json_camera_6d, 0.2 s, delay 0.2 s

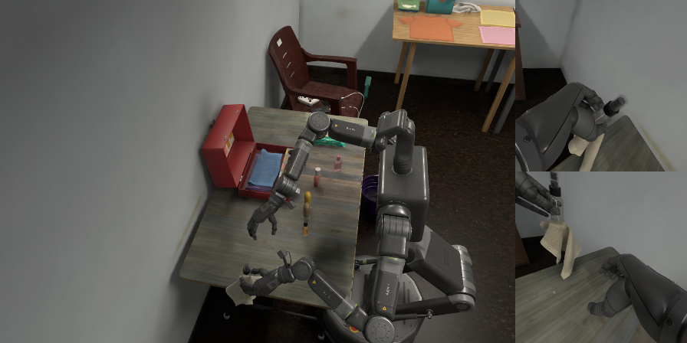R 26 256 1710, 4 89 46, -95 18 -27, 64, tips 15 7 124, 21 86 125, 4 87 125, -13 88 122, -27 89 109. L -41 376 1512, -68 -8 73, 56 -70 44, 27, tips 7 -26 123, 20 -66 125, 4 -70 126, -13 -69 122, -27 -64 109. Base. Camera 2257, -4 -71 -71
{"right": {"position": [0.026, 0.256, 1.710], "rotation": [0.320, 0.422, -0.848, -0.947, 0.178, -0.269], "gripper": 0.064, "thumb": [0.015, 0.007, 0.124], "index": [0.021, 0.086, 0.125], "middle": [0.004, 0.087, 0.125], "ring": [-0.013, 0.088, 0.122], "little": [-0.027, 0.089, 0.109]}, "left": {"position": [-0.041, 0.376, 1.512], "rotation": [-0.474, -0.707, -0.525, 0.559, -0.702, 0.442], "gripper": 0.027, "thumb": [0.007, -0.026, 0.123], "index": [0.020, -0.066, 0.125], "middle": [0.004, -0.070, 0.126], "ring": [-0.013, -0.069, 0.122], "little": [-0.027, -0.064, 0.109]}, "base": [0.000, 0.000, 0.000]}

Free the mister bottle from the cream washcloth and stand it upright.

{"right": {"position": [0.041, 0.270, 1.693], "rotation": [0.172, 0.294, -0.940, -0.985, 0.074, -0.157], "gripper": 0.065, "thumb": [0.015, 0.007, 0.124], "index": [0.021, 0.087, 0.125], "middle": [0.004, 0.086, 0.125], "ring": [-0.013, 0.088, 0.122], "little": [-0.027, 0.089, 0.110]}, "left": {"position": [-0.031, 0.377, 1.511], "rotation": [-0.473, -0.707, -0.525, 0.559, -0.702, 0.442], "gripper": 0.012, "thumb": [0.015, -0.067, 0.105], "index": [0.020, -0.042, 0.115], "middle": [0.004, -0.055, 0.121], "ring": [-0.012, -0.064, 0.121], "little": [-0.027, -0.065, 0.109]}, "base": [0.000, 0.000, 0.000]}
